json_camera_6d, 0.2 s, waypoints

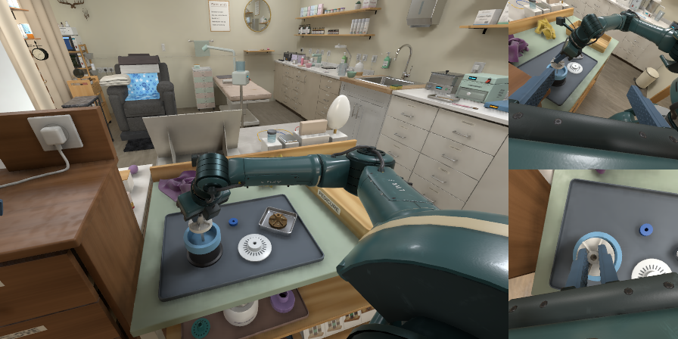R -145 119 588, -32 54 78, 77 -33 54, 16. L -300 68 241, 76 2 65, 61 32 -73, 110. Base. Camera 1355, 0 -86 -51
{"right": {"position": [-0.145, 0.119, 0.588], "rotation": [-0.552, -0.774, 0.310, 0.771, -0.332, 0.544], "gripper": 0.016}, "left": {"position": [-0.300, 0.068, 0.241], "rotation": [0.217, -0.948, -0.232, 0.608, 0.317, -0.728], "gripper": 0.110}, "base": [0.000, 0.000, 0.000]}

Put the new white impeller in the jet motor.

{"right": {"position": [-0.145, 0.123, 0.589], "rotation": [-0.553, -0.774, 0.309, 0.770, -0.332, 0.545], "gripper": 0.000}, "left": {"position": [-0.300, 0.068, 0.241], "rotation": [0.217, -0.948, -0.232, 0.608, 0.317, -0.728], "gripper": 0.110}, "base": [0.000, 0.000, 0.000]}
